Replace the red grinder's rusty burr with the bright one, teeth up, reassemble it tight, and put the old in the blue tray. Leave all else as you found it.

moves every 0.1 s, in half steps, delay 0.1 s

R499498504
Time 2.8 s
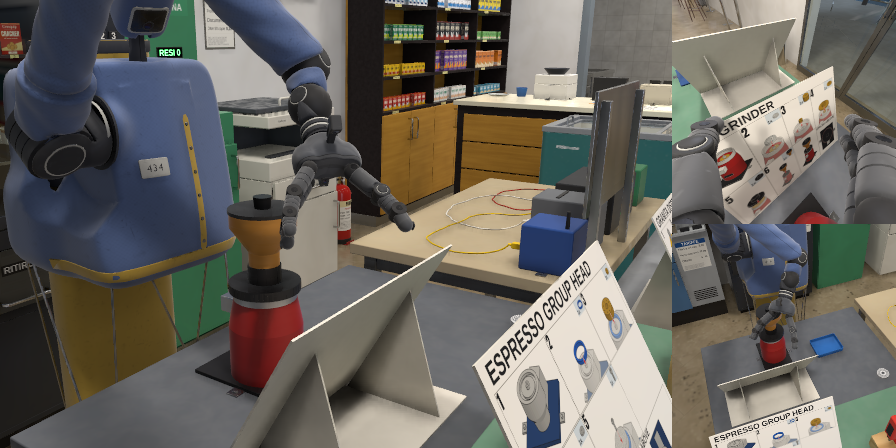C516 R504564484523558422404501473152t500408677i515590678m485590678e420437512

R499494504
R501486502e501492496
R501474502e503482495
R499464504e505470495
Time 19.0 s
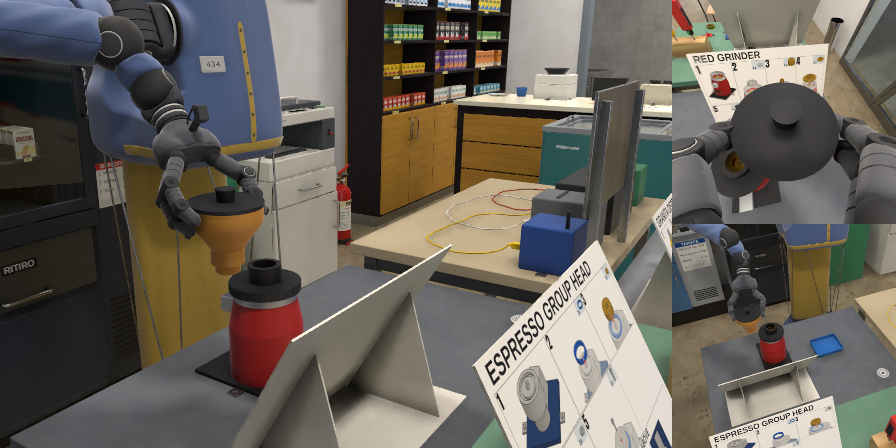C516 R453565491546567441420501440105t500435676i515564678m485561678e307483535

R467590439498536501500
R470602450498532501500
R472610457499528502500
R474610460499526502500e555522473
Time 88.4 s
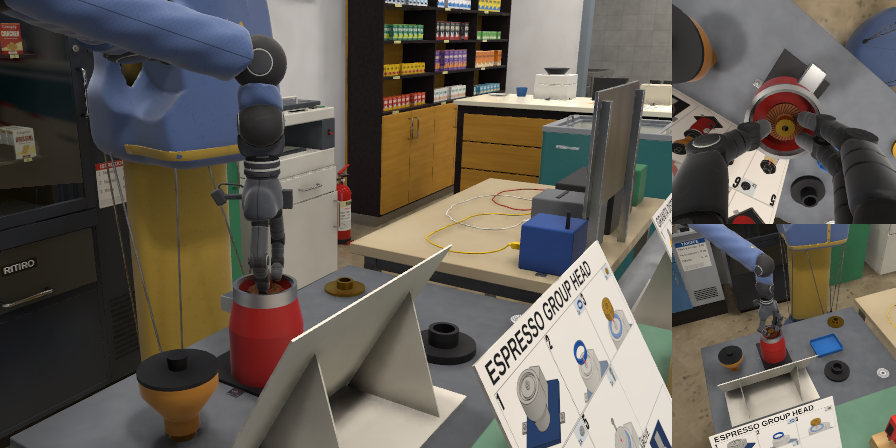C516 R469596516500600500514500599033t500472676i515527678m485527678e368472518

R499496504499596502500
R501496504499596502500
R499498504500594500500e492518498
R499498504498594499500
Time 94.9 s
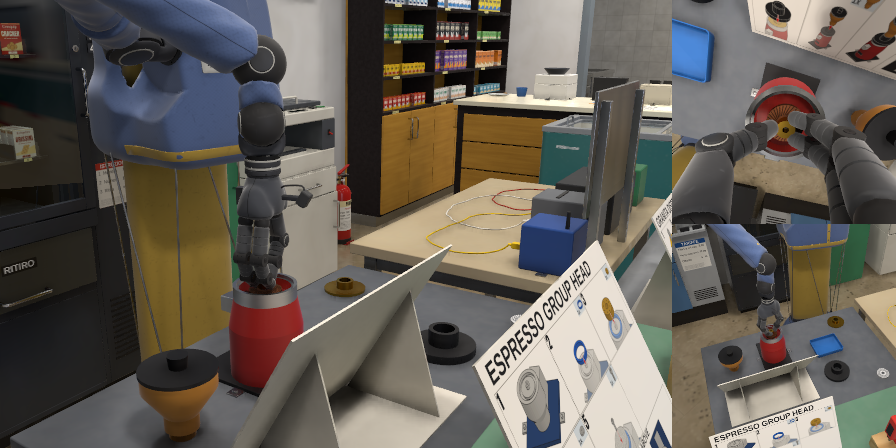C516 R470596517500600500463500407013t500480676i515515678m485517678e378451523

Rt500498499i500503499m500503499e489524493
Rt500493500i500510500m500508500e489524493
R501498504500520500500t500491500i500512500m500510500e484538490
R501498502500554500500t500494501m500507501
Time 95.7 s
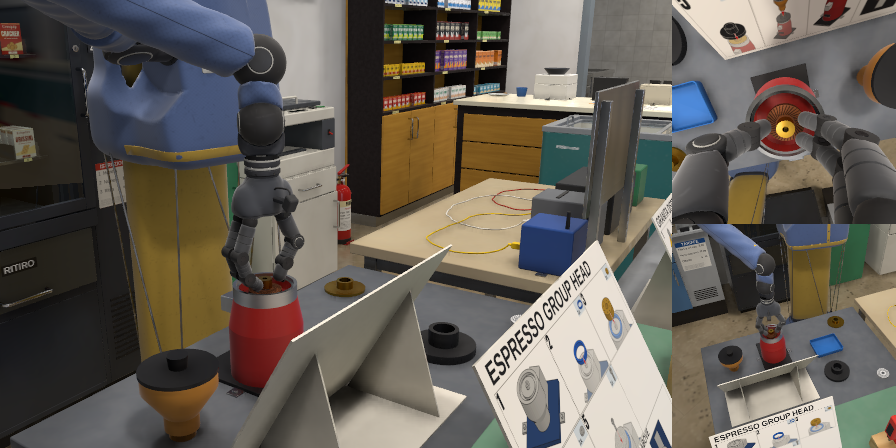C516 R470596516500600500416500445033t500472677i515527677m485527678e372462520

R499498502500598500500
R502496501498598499500i500500501
R499496502499596502500e495518497
R499496502500596500500
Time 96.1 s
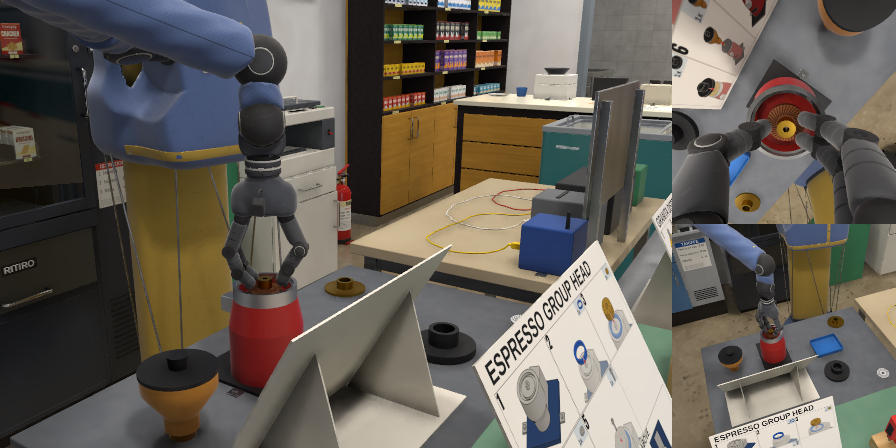C516 R470596516500600500403500525033t500472677i515527678m485527678e370468519

R500496500498594499500
R499498502499590502500e495516497
R499498502499588502500e501504498
R499496502500590500500e498502499
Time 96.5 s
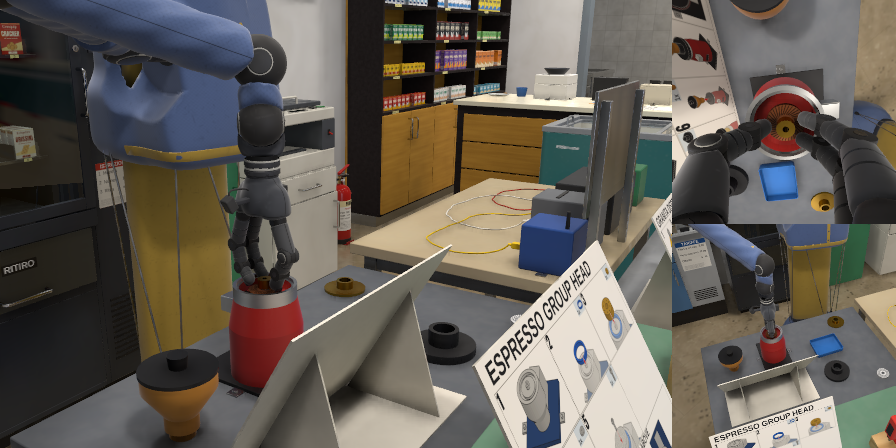C516 R469596516500600500442500581033t500472677i515527678m485527678e369470518

R499496504500594500500
R499496504500598500500e499520498
R498498501499598502500
R498498501499596502500e497518497
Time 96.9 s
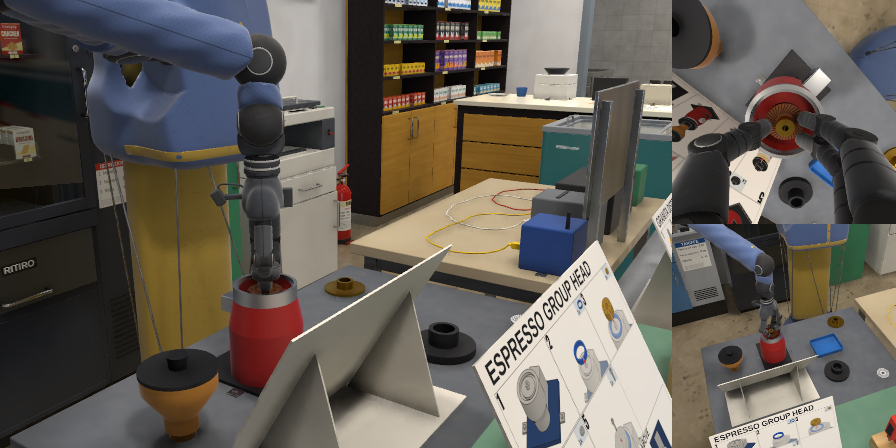C516 R469595516500600500511500599033t500472677i515527678m485527678e368473518

R497498503500594500500
R499496504498594499500e494516498
R499498504500594500500
R501496504500594500500
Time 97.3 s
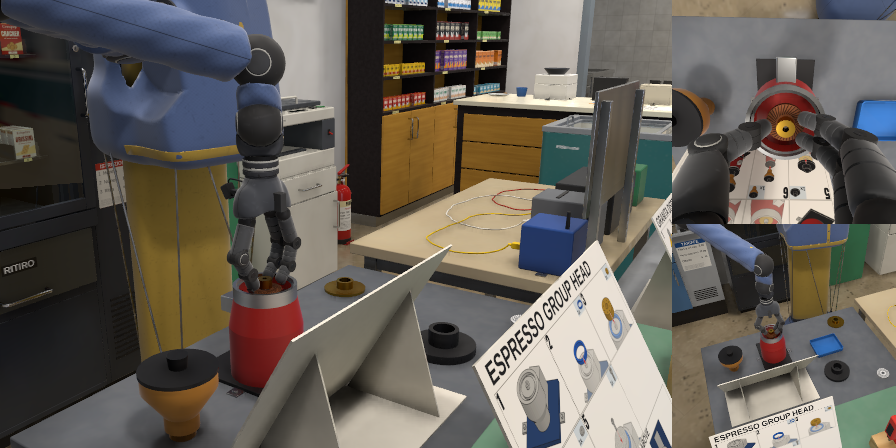C516 R469596516500600500573500568033t500472677i515527678m485527678e367476518

R499496504500594500500e494516498
R498496506500592500500
R498496506499592502500e501516498
R499498504499594502500
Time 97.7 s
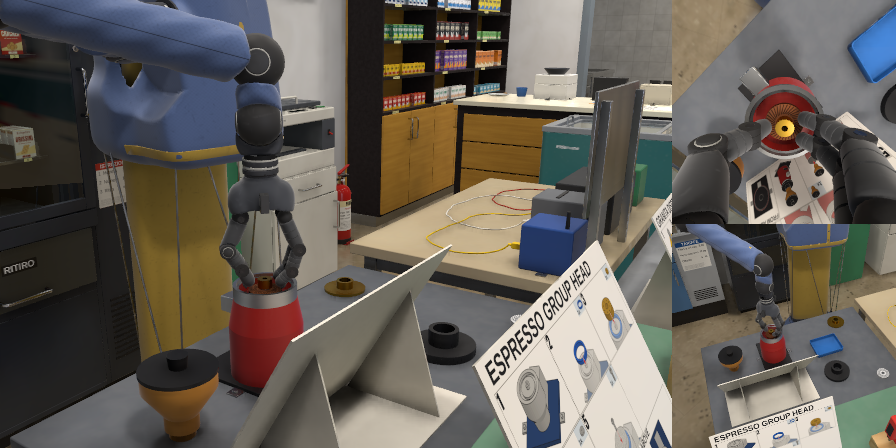C516 R468596516500600500600500504033t500472677i515527678m485527678e366479517

R503496505500594500500e496510499
R501498504500592500500
R501496504500592500500
R501498504500594500500e494516498
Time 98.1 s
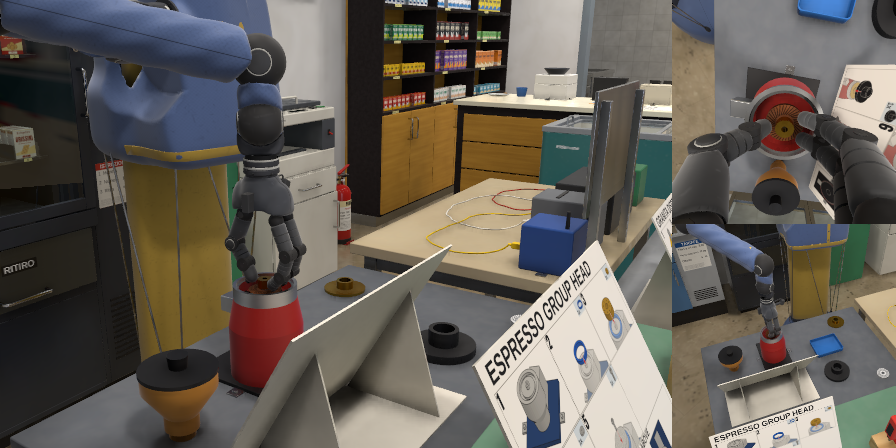C516 R469595517500600500584500445033t500472677i515527678m485527678e366481517

R501498502498570499500
R501496502498530499500
R499496504500506500500
R499496504
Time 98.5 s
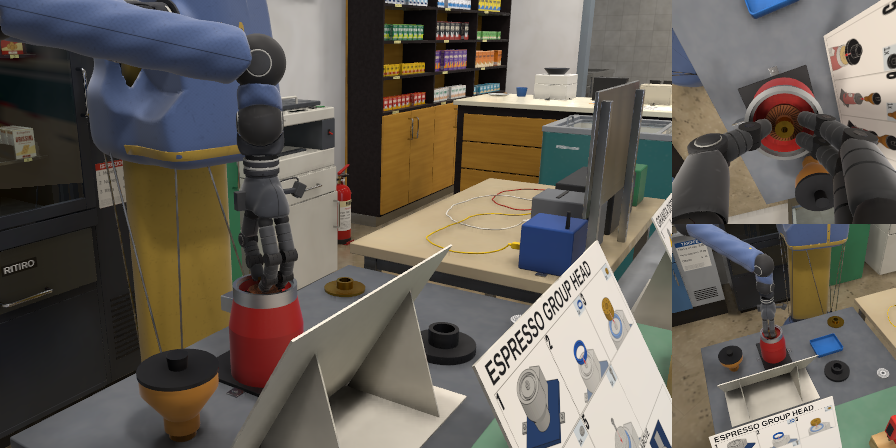C516 R469596516500600500555500417033t500472677i515527678m485527678e365483517

Rt500502500i500498500m500499500
Rt500506500i500494500m500495500
Re502490501
Rt500506500i500494500m500495500
Rt500506500i500494500m500495500
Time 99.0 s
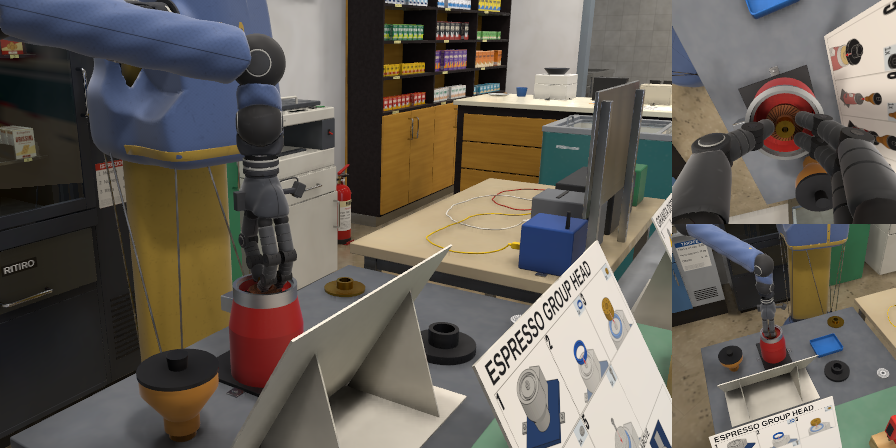C516 R469596517500600500555500417023t500477677i515522678m485523678e365481517

Rt500501500i500494500m500495500
Ri500494499m500495500
Ri500494499m500495500
Ri500499499m500499500
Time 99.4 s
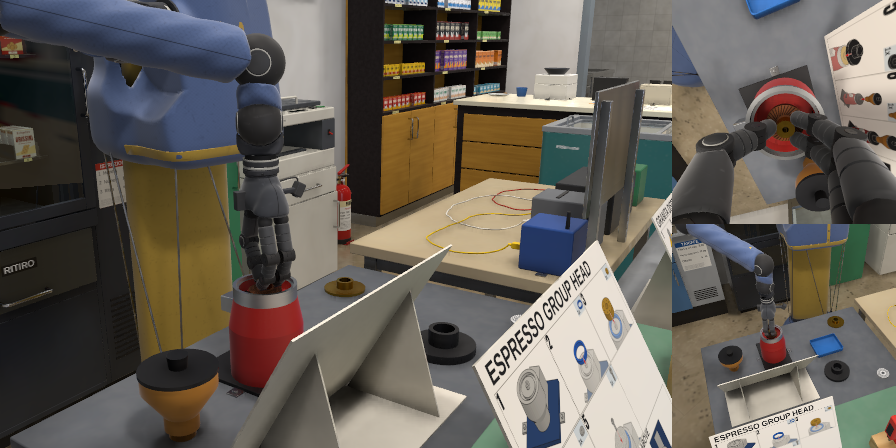C516 R469595517500600500555500417017t500478677i515517678m485518678e365481517

Rt500520492i500487495m500488495
Rt500535482i500475488m500476489
R499496502500476500500t500543473i500467482m500468483
R499496502500438500500t500538478i500470485m500472486e502492501
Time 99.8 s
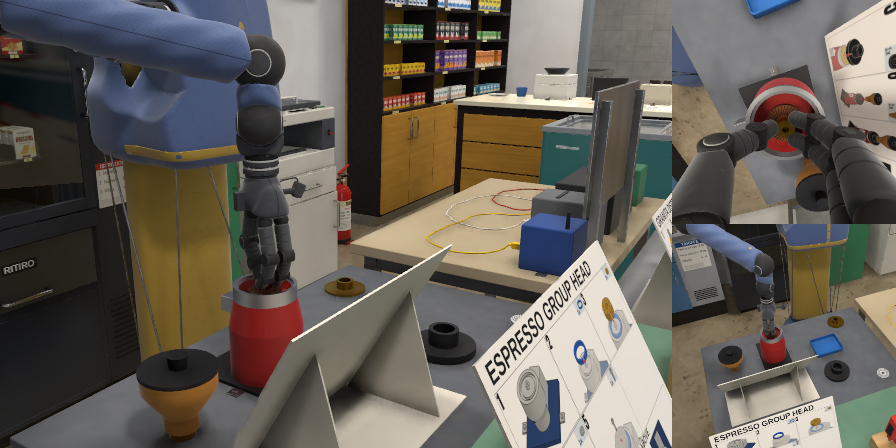C516 R469596517500600500561500421010t500482676i515514677m485515677e365481517

R500494500500414500500t500541474i500467482m500470484
R500494500500406500500t500540475e504488501
R502494501500406500500
R502494501500406500500e504484501
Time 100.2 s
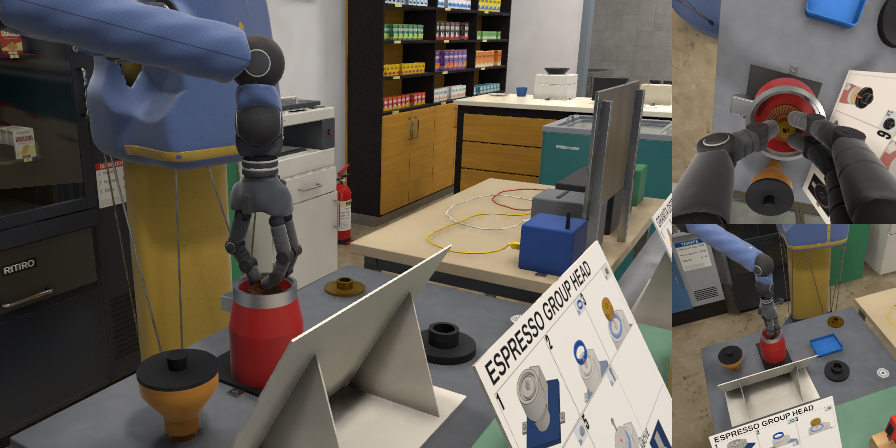C516 R469596516500600500595500468010t500482676i515514677m485515677e366479517

R502494501500404500500
R502494501500404500500
R504494501500406500500e504486501
R504494501498406499500
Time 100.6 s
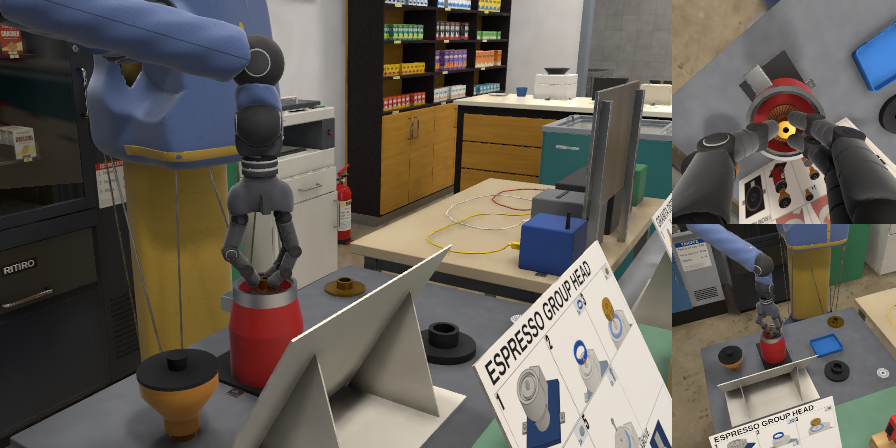C516 R468596516500600501593500538010t500482676i515514677m485515677e366476518

R504494501498404499500
R504494501500404500500e512486501
R504494501500402500500
R503494503500402500500
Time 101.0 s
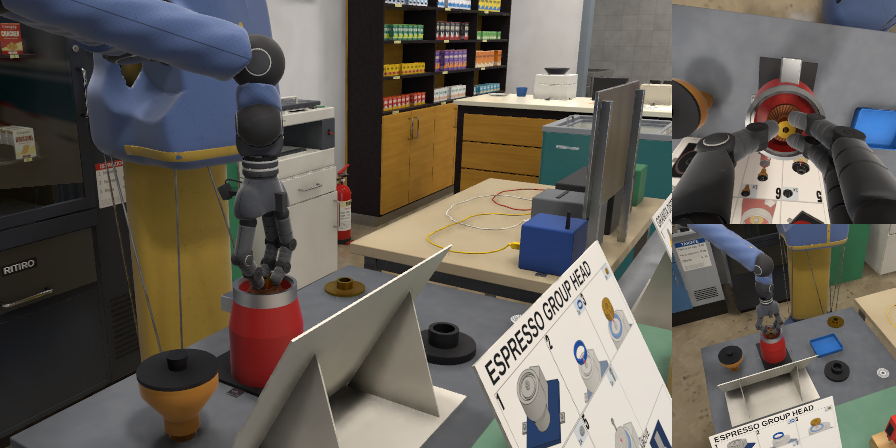C516 R469596516500600500536500593010t500482676i515514677m485515677e368472518

R503494503500402500500e508484502
R503494503498402499500
R505494505499402498500e510484503
R503494505500402500500
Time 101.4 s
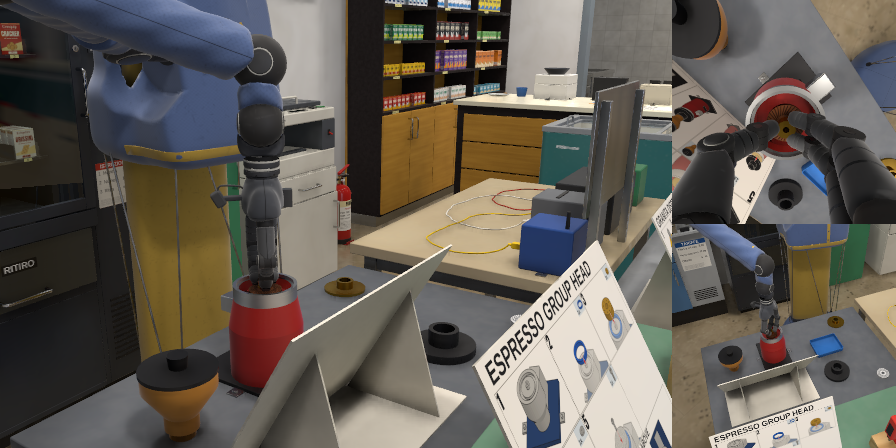C516 R469596516500600500472500596010t500482676i515514677m485515677e369469518

R503494505500402500500e510484503
R503494505501404498500
R502494507501404498500e505484503
R500494506498402499500
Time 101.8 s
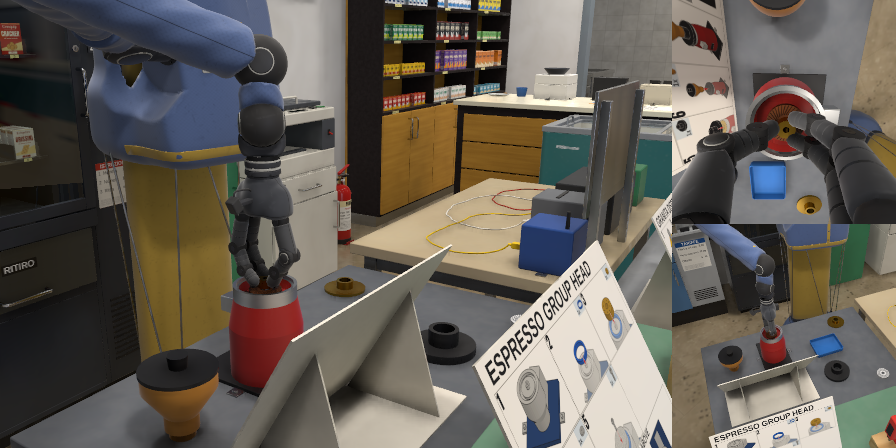C516 R470596516500600501411500545010t500482676i515514677m485515677e372464519

R500494506498402499500e507480504
R500494506500402500500
R500494506501402498500
R499494504501404498500e509484505
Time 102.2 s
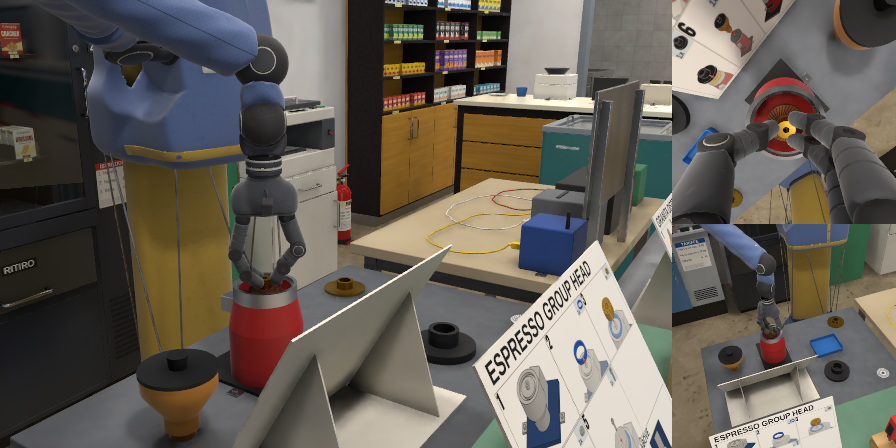C516 R470596516499600500402499481010t500482675i515514677m485515677e374460520

R499494504500404500500
R499494504500402500500
R499494504500402500500e507478506
R497494503501422498500
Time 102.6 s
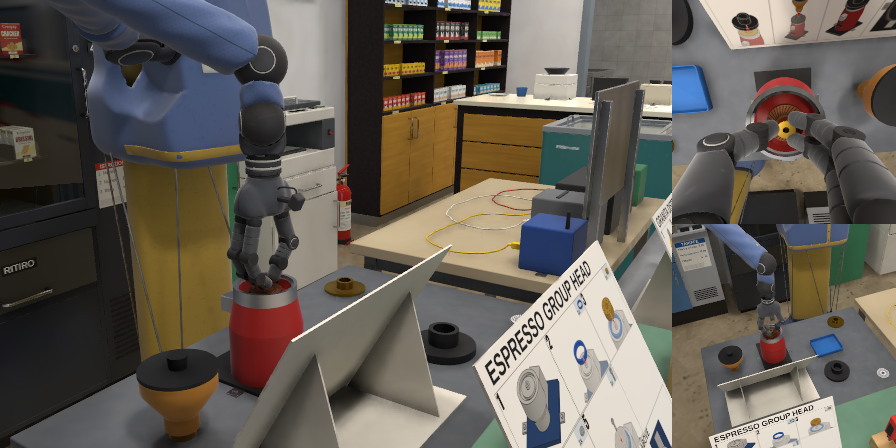C516 R470596517500600500440499420010t500482675i515514677m485515677e375456521

R499494502502460501500
R499494502
R499494502500500500500t500538477i500468483m500471485
Ri500469484
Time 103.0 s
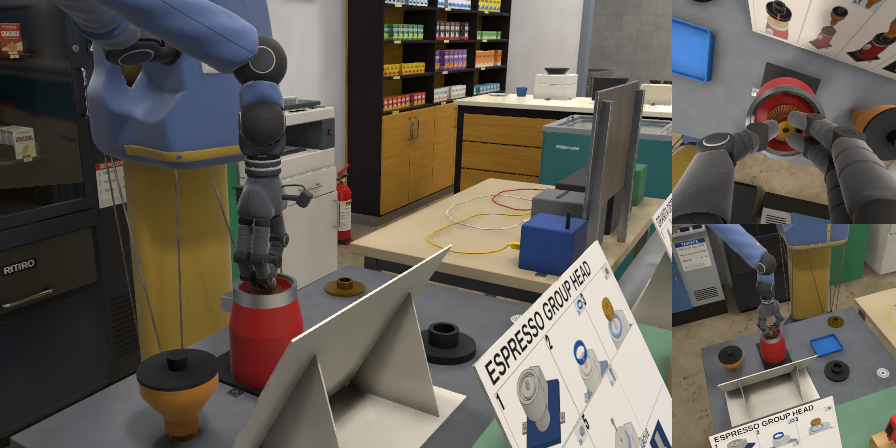C516 R469596517500600500464500407010t500482676i515514677m485515677e377453522

R499494502t500540476i500467483m500470484
R499494502500500500500t500524489i500481492m500482493
Rt500502499i500498499m500498499e497516495
Rt500499500i500501500m500501500
Rt500498500i500502500m500502500
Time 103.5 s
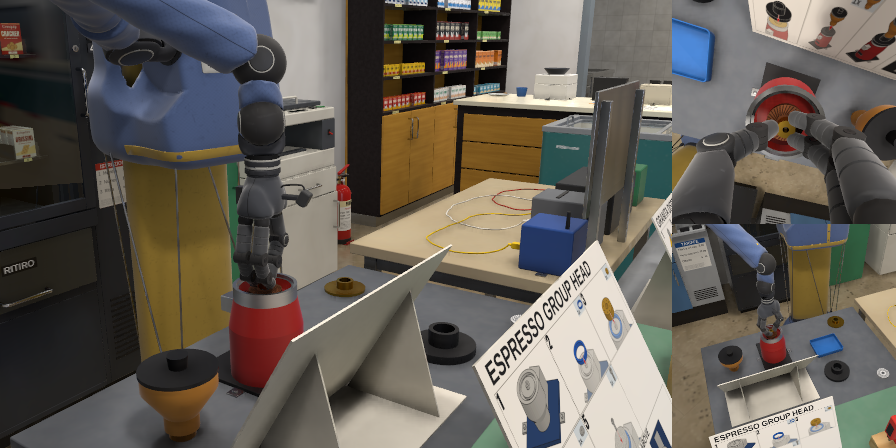C516 R469595517500600500464500407013t500480676i515516678m485516677e376454522

Rt500498500i500503500m500503500
Rt500494500i500508500m500508500
R501496502500518500500t500491500i500511500m500510500
R501496502500558500500t500494500i500508500
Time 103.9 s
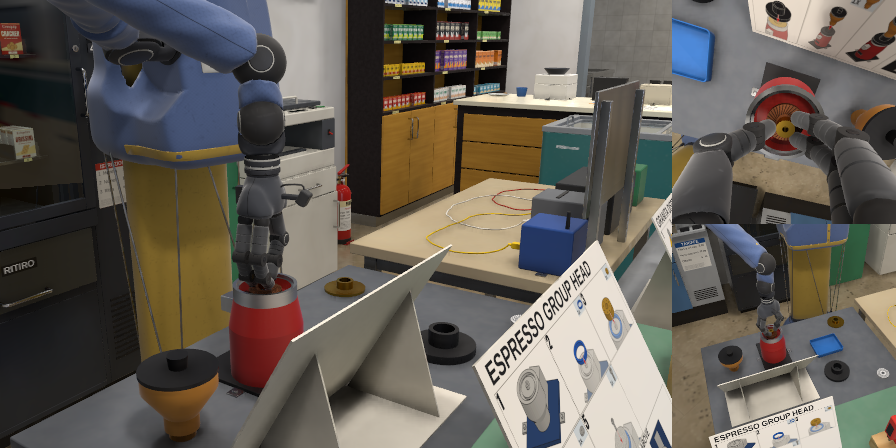C516 R469595517500600500462500407023t500475676i515521678m485521677e376455522

R501498502500588500500t500498500i500504500m500504500
R499498502500596500500
R499498502500596500500e493526494
R501496502498598499500
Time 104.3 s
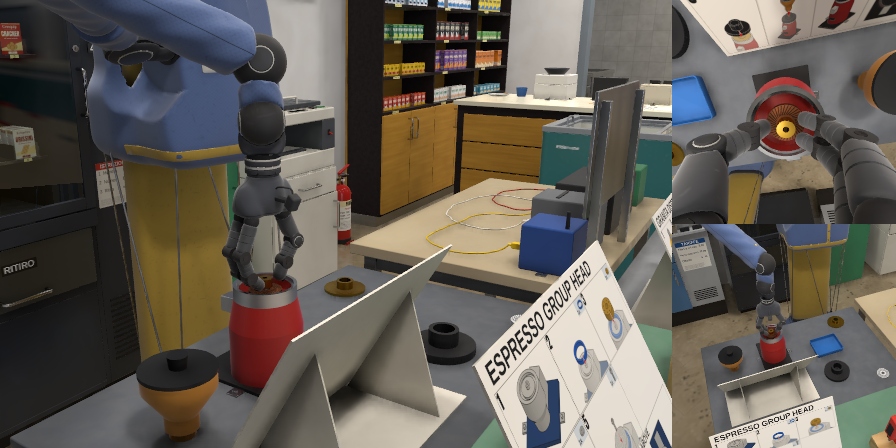C516 R470595516500600500419500441033t500471676i515527678m485527678e373459520

R501498502499598502500
R500498500499596502500e497522495
R500498500500596500500
R499496502500598500500
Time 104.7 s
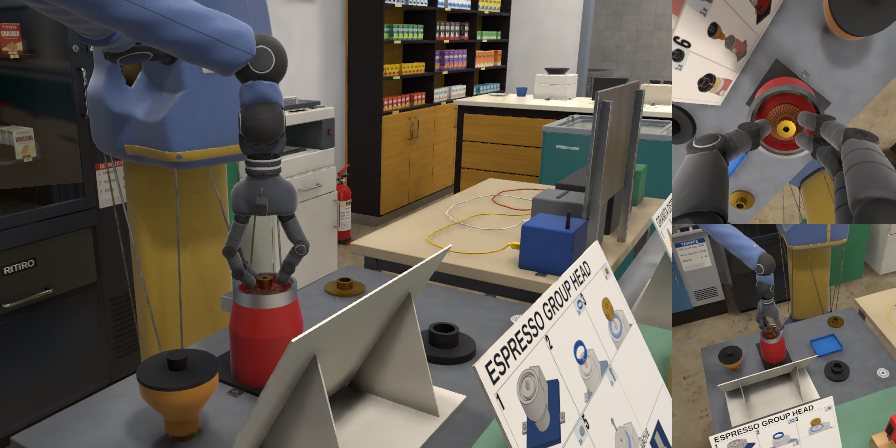C516 R470595516500600500402500519033t500471676i515527678m485527678e371464519

R499496502500598500500e495520497
R499498502499596502500
R499496504499596502500
R499496504498598499500e495522497
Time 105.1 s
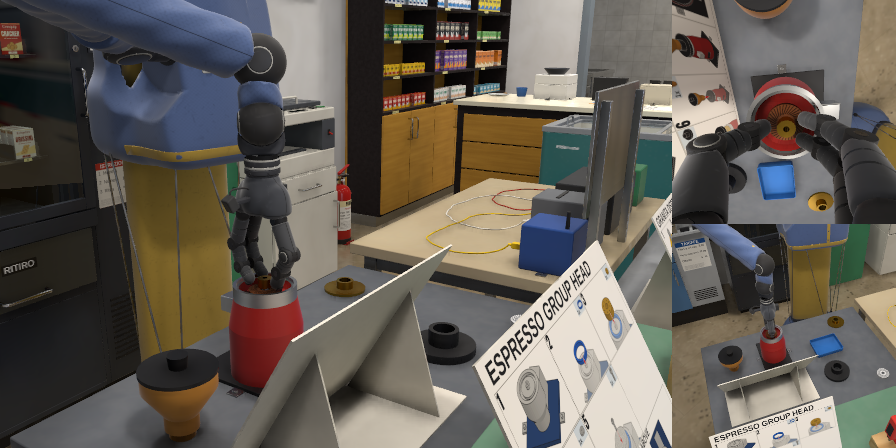C516 R470595516500600500433500575033t500471676i515527678m485527678e370467519

R498496501498598499500
R498498501500596500500e497520497
R499498504500596500500
R499496504500596500500
